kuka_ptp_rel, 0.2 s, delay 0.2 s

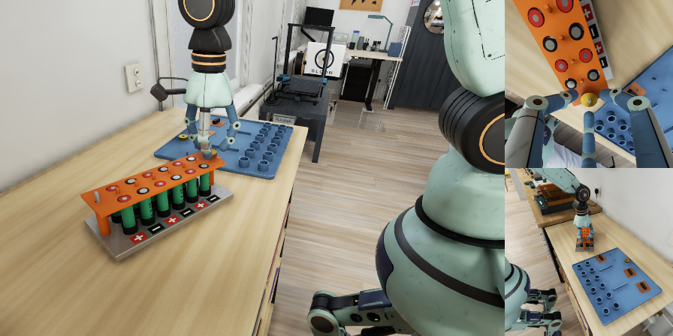R joints -6 12 110 -2 48 80, 417 44 105, 0 -1 -100, 29 -96 0, 38, tips 0 -27 147, 23 14 147, -23 14 147. Torso joints 201. Base. Camera 168 508 353, 28 -83 -49, -93 -35 6

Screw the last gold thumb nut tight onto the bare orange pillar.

PTP_REL {A1 -0.11, A2 -0.01, A3 0.02, A4 -0.23, A5 -0.03, A6 -22.78}
GRIP(37.9)
